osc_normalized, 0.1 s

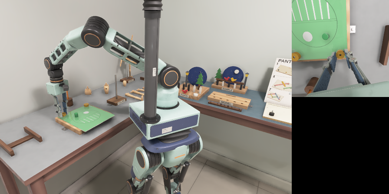R 339 472 939, 0 0 -100, -66 76 0, 30. Base. Camera -697 452 1438, 83 -40 -40, -43 -90 1

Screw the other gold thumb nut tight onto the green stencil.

[0.000, 0.000, 0.000, 0.000, 0.000, -0.008, 1.00, 0.000, 0.000, 0.000]
